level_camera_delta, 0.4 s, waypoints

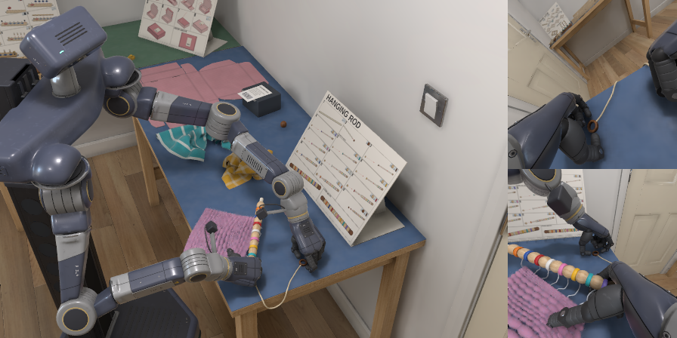R -36 1165 996, 8 81 58, 100 -4 -9, 31, tips 60 -13 115, 19 33 102, 5 33 87, -10 37 59, -15 24 69. L 114 1173 1014, 0 100 0, -50 0 87, 20, tips 17 -22 107, 17 -71 108, 6 -44 74, -10 -40 66, -21 -39 60. Base. Camera 1953, -1 63 78, 100 2 0

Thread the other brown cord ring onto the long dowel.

R500500500500500500501t500500501i500499500m500500501r499504498l502500499 L500502500500499500499t500498500i500502500m500500500r500500499l500500500 B500500500
